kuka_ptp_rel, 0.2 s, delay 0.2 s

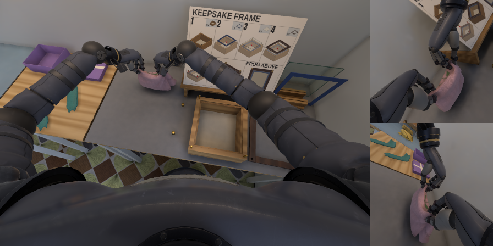R joints 52 6 -60 71 45 -52 0, 609 105 927, 9 11 -99, 62 78 14, 2, tips 16 42 125, 22 59 127, 4 59 126, -13 51 121, -27 52 109. L joints 47 45 -54 84 70 -45 -13, 628 214 927, 11 -9 -99, -77 62 -14, 3, tips 15 -38 124, 21 -57 127, 4 -57 126, -13 -49 122, -27 -50 109. Torso joints 780. Base. Head 0 66. Camera 110 0 1468, 41 0 -91, 0 -100 0

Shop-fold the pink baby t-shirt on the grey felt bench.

R: PTP_REL {A1 -2.20, A2 0.52, A3 -0.70, A4 2.00, A5 -2.51, A6 0.54, A7 1.76}
R: GRIP(0.0)
L: PTP_REL {A1 -2.59, A2 1.44, A3 -0.10, A4 2.05, A5 -1.31, A6 1.97, A7 0.99}
L: GRIP(0.0)
